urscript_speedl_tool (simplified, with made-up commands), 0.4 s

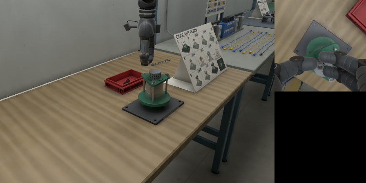R 35 314 854, 0 100 -1, 14 1 99, 5, tips 0 -16 159, 15 6 158, -15 16 161. Base. Camera 520, 0 46 89, 100 0 0

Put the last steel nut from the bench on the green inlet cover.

speedl(in_tool([-0.047, 0.100, 0.042, 0.00, 0.00, -0.65]), a=5)
rq_move(255)
set_thumb([0.000, 0.000, 0.000])
set_index([0.000, 0.000, 0.000])
set_middle([0.000, 0.000, 0.000])
set_base([0.000, 0.000, 0.000])
